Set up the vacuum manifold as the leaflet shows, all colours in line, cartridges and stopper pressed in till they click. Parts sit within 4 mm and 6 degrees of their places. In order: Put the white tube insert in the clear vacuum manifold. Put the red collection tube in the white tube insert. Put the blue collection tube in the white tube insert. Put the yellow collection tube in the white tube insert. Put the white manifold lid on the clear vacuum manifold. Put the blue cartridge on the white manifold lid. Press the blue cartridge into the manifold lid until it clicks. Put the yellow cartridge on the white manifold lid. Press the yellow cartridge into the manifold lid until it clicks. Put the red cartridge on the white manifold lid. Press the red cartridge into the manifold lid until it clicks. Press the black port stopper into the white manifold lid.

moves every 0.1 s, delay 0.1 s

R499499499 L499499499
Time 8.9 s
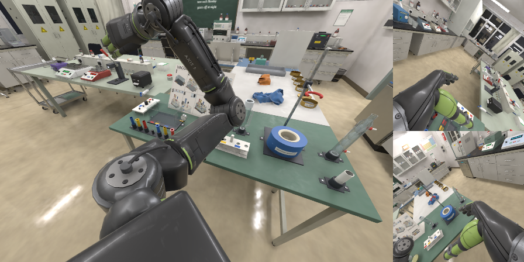C541 R574529258466548581594515531096t515488623i521606624m504606625r487607622l472604602e613549171 L442511377473536589594490532096t515512623i521394624m504394625r487393622l472396602e522555337 E556540

Rm500498500
Ri498500500m500481499r500489501l500498501
Ri496500500m500456485r500458494l502476507
Ri495500500m502444462r502436467l506446496
Rm502458456r503448447l507438468
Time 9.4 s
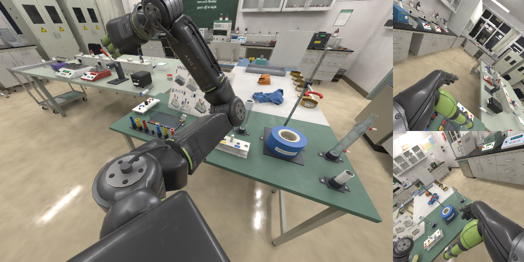C541 R574529258466548581594515531087t515488623i518605624m504574618r487579621l473590608e612549171 L442511377473536589594491532096t515512623i521394624m504394625r487393622l472396602e522555337 E556540

Ri498500500m502481468r502475456l504461454
Rl502488462
Rm500498493
Rm500500495r500501495l501500494
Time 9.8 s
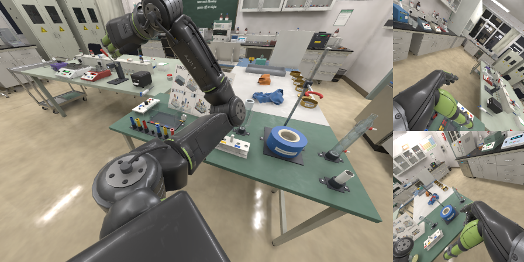C541 R574529258466548581594515531072t515488623i516605624m506544579r490539571l478539563e613549171 L442511377473536589594491532096t515512623i521394624m504394625r487393622l472396602e522555337 E556540

R499496499r500500498l500500498 L499496499
R499489499r500500498l500500499e500490501 L499489499e501490501
R499481499r500500498e500482500 L499481499e501482500
R499476499r500500498e500478500 L500476499e500477501
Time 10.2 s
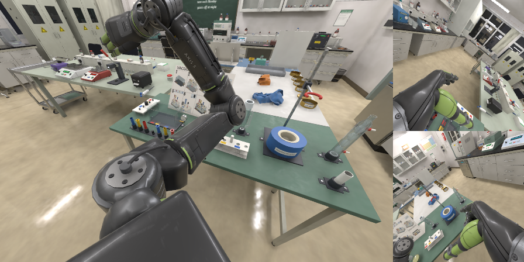C541 R574528258466548581594515531072t515488623i516605624m506544574r490539568l479539560e613549172 L442510377473536589594491532096t515512623i521394624m504394625r487393622l472396602e522555337 E556540

R500479499e500480501 L500478499e499480500
R499481499r500501499e500481500 L499481499e500481501
R499486499e500485497 L499487499e501487499
hold
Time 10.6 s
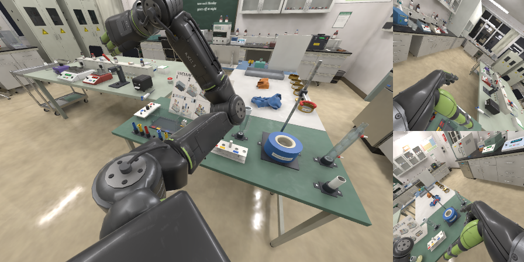C541 R574528258466548581594515531072t515488623i516605624m506544574r490540566l479539560e612549172 L442511377473536589594490532096t515512623i521394624m504394625r487393622l472396602e522555338 E556540

hold
hold
hold
hold
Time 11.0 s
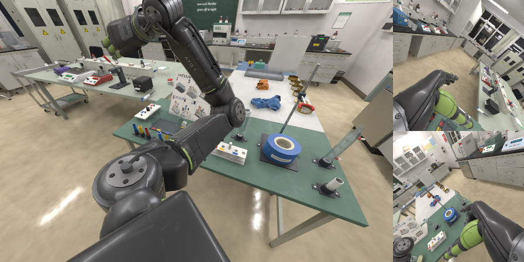C541 R574530258466548581594515531072t515488623i516605624m506544574r490540566l479539560e612549171 L442512377473536589594491532096t515512623i521394624m504394625r487393622l472396602e522556337 E556540

L499498499 B500501501
B500505505
B499513513
B499521521
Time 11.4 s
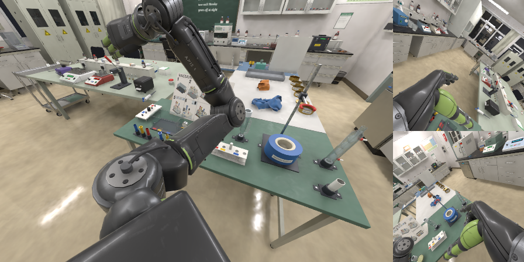C541 R574530258466547581594515531072t515488623i516605624m506544574r490540566l479539560e612549171 L442511377473536589594491532096t515512623i521394624m504394625r487393622l472396602e522555338 E556540

B498528528
B497535535
B496541541
B496547547
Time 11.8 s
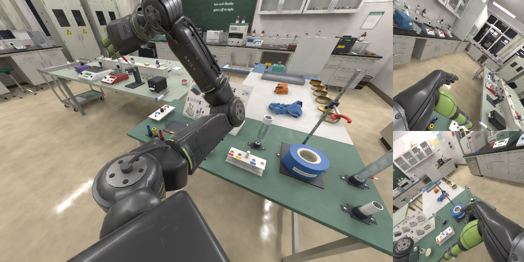C541 R574530258466548581594515531072t515488623i516605624m506544574r490540566l479539560e612549168 L441512377473536589594491532096t515512623i521394624m504394625r487393622l472396602e524555336 E556540

B495551552
B495556557
B494560560
B494563563
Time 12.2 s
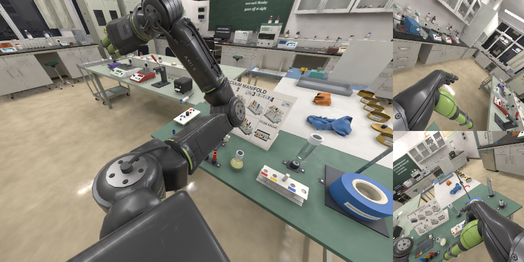C541 R574530257466547581594515531072t515488623i516605624m506544574r490540566l479539560e612549166 L442512377473536589594491532096t515512623i521394624m504394625r487393622l472396602e526555334 E556540

B493564565
B493565567
B493566566
B493565566
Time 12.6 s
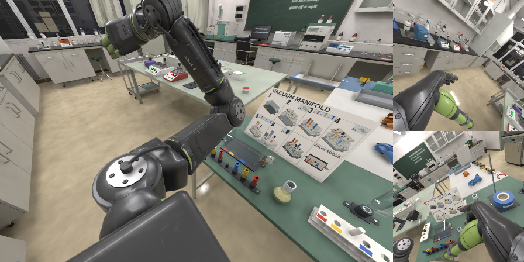C541 R574530257466548581594515531072t515488623i516605624m506544574r490540566l479539560e613549165 L441512376473536589594491532096t515512623i521394624m504394625r487393622l472396602e527555333 E556540

B493563564
B493561561
B494558558
B495553554
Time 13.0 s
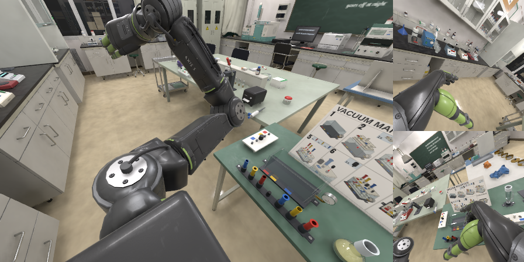C541 R574530257466548581594515531072t515488623i516605624m506544574r490540566l479539560e613549166 L441512376473537589594491532096t515512623i521394624m504394625r487393622l472396602e526555334 E556540

B496548549
B496543543
B497536537
B498530530
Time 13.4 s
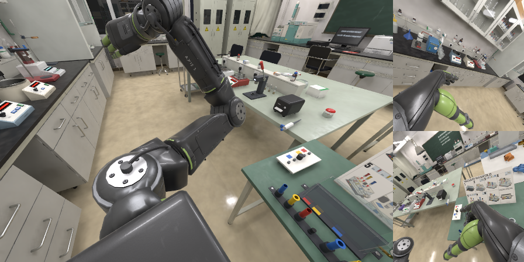C541 R574530257466548581594515531072t515488623i516605624m506544574r490540566l479539560e613549167 L442512376473537589594491532096t515512623i521394624m504394625r487393622l472396602e525555334 E556540

B499523523
B499515516
B499508508
hold
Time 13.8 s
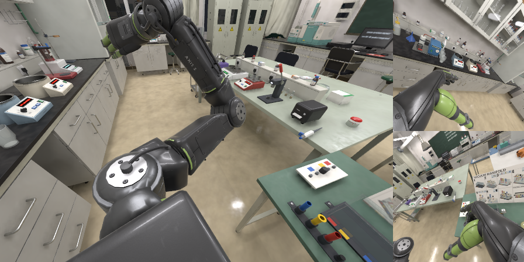C541 R574530257466548581594515531072t515488623i516605624m506544574r490540566l479539560e613549169 L442512376473537589594490532096t515512623i521394624m504394625r487393622l472396602e524555336 E556540

hold
hold
hold
hold
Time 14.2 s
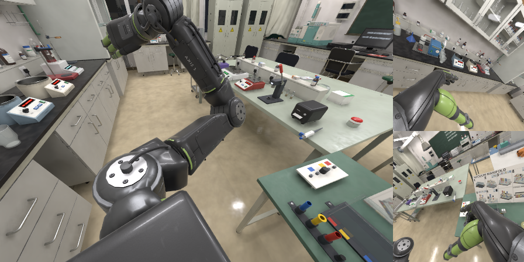C541 R574530258466548581594515531072t515488623i516605624m506544574r490540566l479539560e612549171 L442512377473536589594491532096t515512623i521394624m504394625r487393622l472396602e522555338 E556540

hold
hold
hold
hold
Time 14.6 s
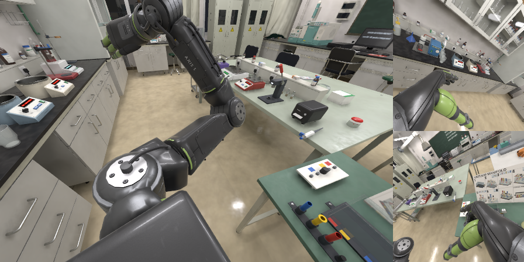C541 R574530258466548581594515531072t515488623i516605624m506544574r490540566l479539560e613549171 L442512377473536589594491532096t515512623i521394624m504394625r487393622l472396602e522555337 E556540

hold
E492500
E471501
E440501
E407502
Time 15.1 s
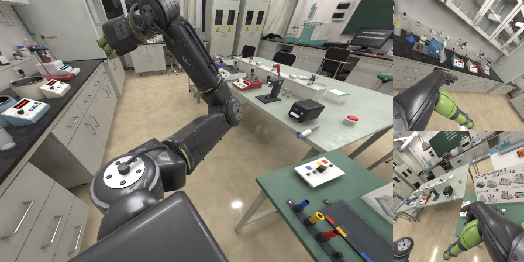C541 R573530260463548580593515534072t515488623i516605624m506544574r490540566l479539560e614549175 L437512375470536588593491535096t515512623i521394624m504394625r487393622l472396602e518555338 E554541

E379502
E358503
E347503
E347503
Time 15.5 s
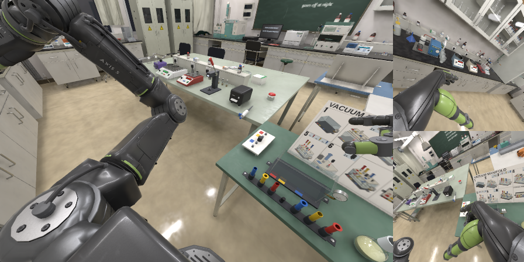C541 R551530290432548555568515572072t515488623i516605624m506544574r490540566l479539560e626549232 L378512332434536566568491573096t515512623i521394624m504394625r487393622l472396602e468555335 E528541

E358503
E380503
E410502
E445501
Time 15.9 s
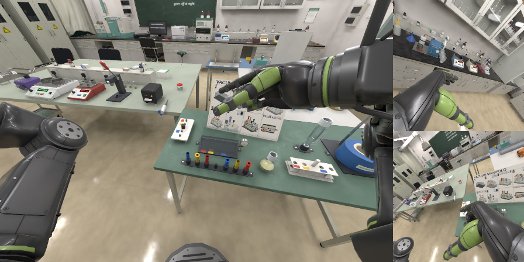C542 R506529308412548505514515598072t515488623i516605624m506544574r490540566l479539560e600549305 L341511242408536515512491599096t515512623i521394624m504394625r487393622l472396602e411555297 E492542

hold
hold
hold
hold
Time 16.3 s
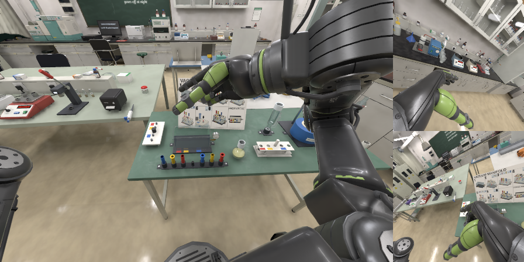C542 R491529308413548488495515599072t515488623i516605624m506544574r490540566l479539560e584549323 L341511212407536498494491599096t515512623i521394624m504394625r487393622l472396602e400555279 E481542

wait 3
R500499498499500500500
R500500497497499501500
R498501495494498503500
R497502492490497505500
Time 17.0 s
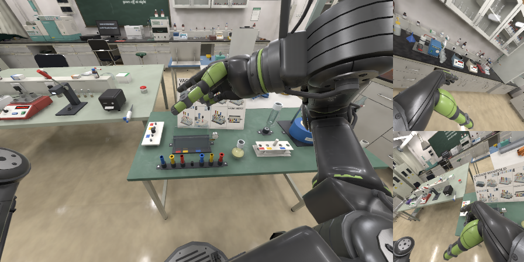C542 R490529308413547487494517598072t515488623i516605624m506544574r490540566l479539560e583549323 L341511211407536497493491599096t515512623i521394624m504394625r487393622l472396602e400555279 E481542

R496502490485496507500e504510498
R496502488481495508500
R497500485477494509500
R497498483473494511500e505519497
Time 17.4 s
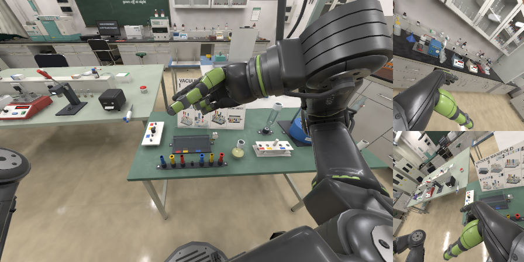C542 R488530304410535473486537592072t515488623i516605624m506544574r490540566l479539560e585553323 L341511211407536497493491599096t515512623i521394624m504394625r487393622l472396602e400555279 E481542

R498495483468494512500e508520495
R500492483464493513500e509523493
R503487485459493514500e509524491
R506482488455494514500e509525490
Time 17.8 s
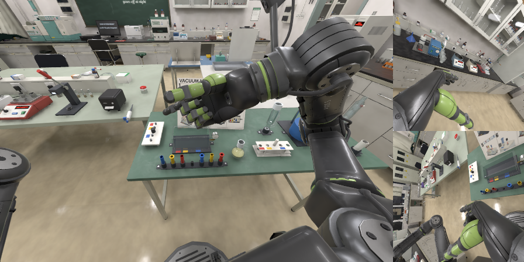C542 R487527296410502456470570564072t515488623i516605624m506544574r490540566l479539560e587562321 L341511211407536497493491599096t515512623i521394624m504394625r487393622l472396602e400555279 E481542

R509478492451494514500e509526489
R512474499447493514500e510526487
R516471508444493514500e513526484
R521470517441493515500e513526481
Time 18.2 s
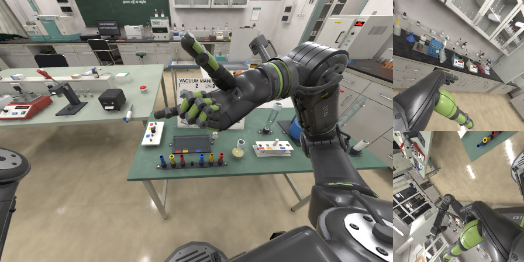C542 R491516293418454464451587500072t515488623i516605624m506544574r490540566l479539560e592572316 L341511211407536497493491599096t515512623i521394624m504394625r487393622l472396602e400554279 E481542

R525471527438492515500e514526479
R529475538435491515500
R532480548434490516500
R535489557433490518500
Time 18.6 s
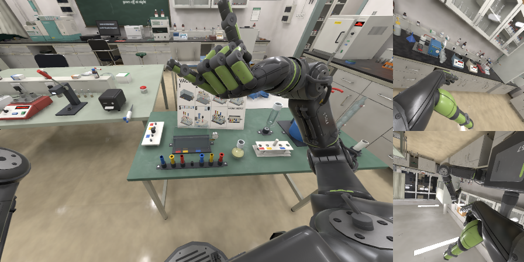C542 R502503307432428515442541429072t515488623i516605624m506544574r490540566l479539560e598582307 L341511211407536497493491599096t515512623i521394624m504394625r487393622l472396602e400555279 E481542

R537500564432490519500
R540512568432491521500
R543523570434493524500
R547534570436497526500
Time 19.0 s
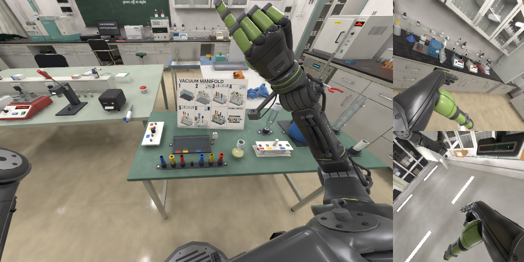C542 R517504336441457568456446428072t515488623i516605624m506544574r490540566l479539560e604588296 L341511211407536497493491599096t515512623i521394624m504394625r487393622l472396602e400555279 E481542

R551544567439502526500
R554551560444508525500
R556555551449513522500
R556557541454516519500
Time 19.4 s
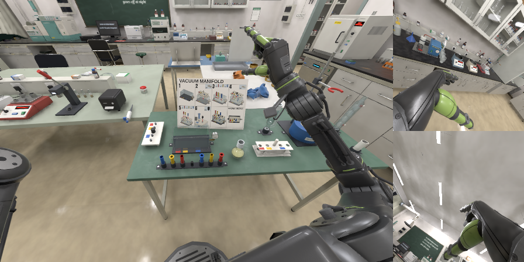C542 R538524366448509585488401503072t515488623i516605624m506544574r490540566l479539560e612588284 L341511211407536497493491599096t515512623i521394624m504394625r487393622l472396602e400555279 E481542

R556556530459518517500
R554553519463519514500e511488486
R551550510466520511500e511484489
R547546502468520509500e510482492
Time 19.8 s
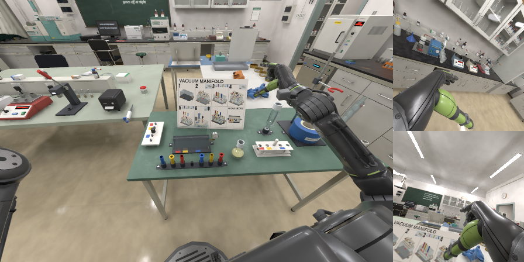C542 R562550381460550577520423560072t515488623i516605624m506544574r490540566l479539560e618584277 L341511211407536497493491599096t515512623i521394624m504394625r487393622l472396602e399555279 E481542

R543542495471519508500e509483492
R538537489473518507500e508483494
R532532486476517506500e506484497
R527527484478516505500e506485497
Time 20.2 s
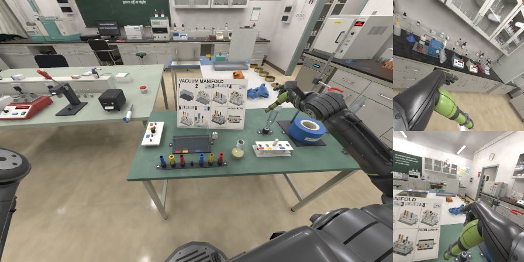C542 R581570379470576558547459578072t515488623i516605624m506544574r490540566l479539560e621578273 L341511211407536497493491599096t515512623i521394624m504394625r487393622l472396602e399555279 E481542

R523522483480514504500e505486498
R519518482483512503500e503487500
R515515483485510502500e503490499
R512512485487509501500e502490501
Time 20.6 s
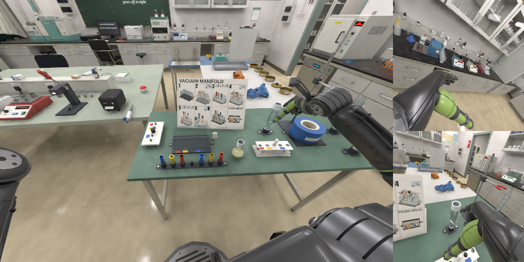C542 R592582372475588540565485574072t515488623i516605624m506544574r490540566l479539560e623572272 L341511211407536497493491599096t515512623i521394624m504394625r487393622l472396602e399555279 E481542

R509508487489507501500e502492501
R506505489492506501500e501494501
R504504492495504501500e501497499
R502501496497502500500
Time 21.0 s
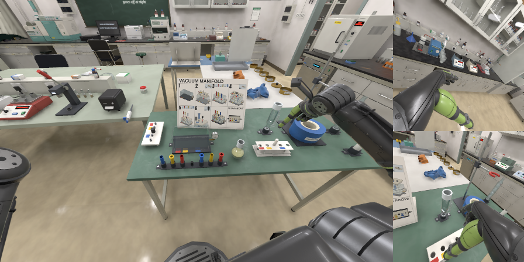C542 R596586366477593528574498568072t515488623i516605624m506544574r490540566l479539560e624569272 L341511211407536497493491599096t515512623i521394624m504394625r487393622l472396602e399555279 E481542

hold
hold
hold
hold
hold
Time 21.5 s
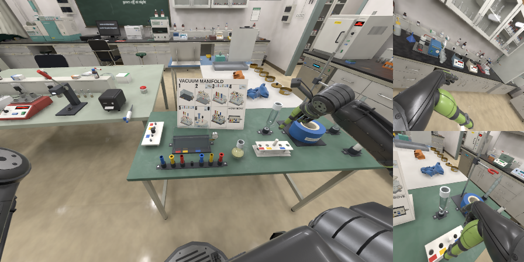C542 R597587365477594525575500566072t515488623i516605624m506544574r490540566l479539560e624569272 L341511211407536497493491599096t515512623i521394624m504394625r487393622l472396602e399555279 E481542

R499497498
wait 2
R499499499
hold
R499501499t500505501i500495501 L497500499
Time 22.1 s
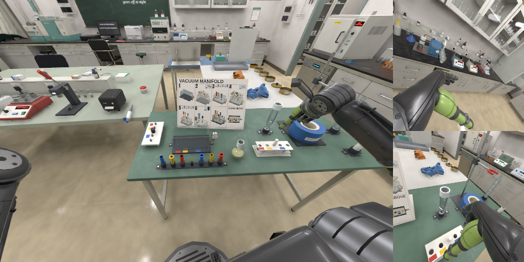C542 R597587365477594526575500566072t515488623i516605624m506544574r490540566l479539560e624569272 L341511211407536497493491599096t515512623i521394624m504394625r487393622l472396602e399555279 E481542

R499511499t500512501i500489501 L484500499
R499522499t500512501i500487501 L470500500
R499532499t500513500i500487500 L463501500
R499536499t500512500i500487500 L462501500
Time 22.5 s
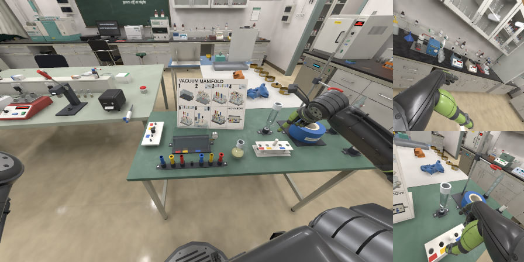C542 R597594365477594526575500566054t515499624i516593625m506544574r490540566l479539560e624570271 L333511211407536497493491599096t515512623i521394624m504394625r487393622l472396602e397555277 E481542

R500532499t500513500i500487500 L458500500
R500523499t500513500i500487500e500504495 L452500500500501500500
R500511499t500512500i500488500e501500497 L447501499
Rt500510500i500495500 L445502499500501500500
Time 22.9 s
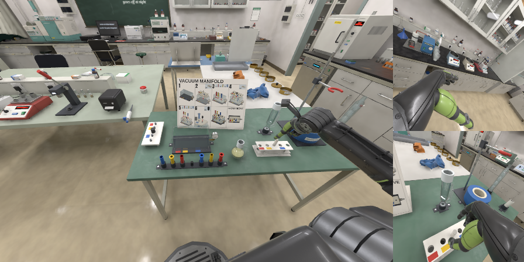C542 R597606365477594525575500566031t515515624i516577625m506544574r490540566l479539560e624574268 L314511212407537498494491599096t515512623i521394624m504394625r487393622l472396602e391553271 E481542

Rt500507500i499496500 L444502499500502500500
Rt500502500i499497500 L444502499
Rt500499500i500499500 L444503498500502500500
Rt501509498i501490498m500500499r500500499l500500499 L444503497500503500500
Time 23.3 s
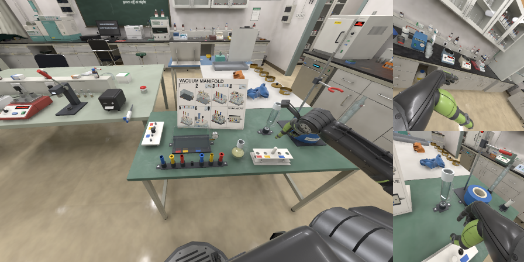C542 R597606365477594526575500566020t515522624i515572625m506544574r490540566l479539560e624574268 L290512211407537499496491599096t515512623i521394624m504394625r487393622l472396602e382549262 E481542

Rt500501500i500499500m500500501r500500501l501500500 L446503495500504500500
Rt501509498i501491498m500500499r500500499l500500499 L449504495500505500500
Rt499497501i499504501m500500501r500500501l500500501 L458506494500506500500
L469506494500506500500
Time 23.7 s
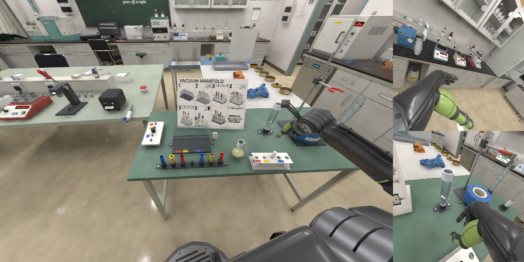C542 R597606365477594526575500566012t516528623i516566624m506543574r490540566l479539559e624574268 L267515210408538505501491600096t515512623i521394624m504394625r487393622l472396602e374540245 E481542

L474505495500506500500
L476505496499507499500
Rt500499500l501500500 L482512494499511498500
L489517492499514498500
